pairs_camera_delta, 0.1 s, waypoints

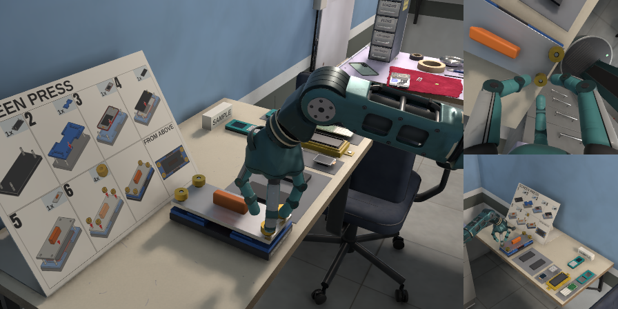R 64 100 775, -3 87 49, 83 30 -47, 39, tips 0 -28 152, 24 14 153, -24 14 152. Base. Camera 1392, 3 -87 -49

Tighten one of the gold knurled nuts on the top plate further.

position x=+0 y=+12 z=+6 rotation rx=-0.4 ry=+0.9 rz=+0.6 grip=+1 thumb thumb_x=+0 thumb_y=+0 thumb_z=+0 index index_x=+0 index_y=+0 index_z=+0 middle middle_x=+0 middle_y=+0 middle_z=+0 | base forward=+0 left=+0 turn_left=+0.0
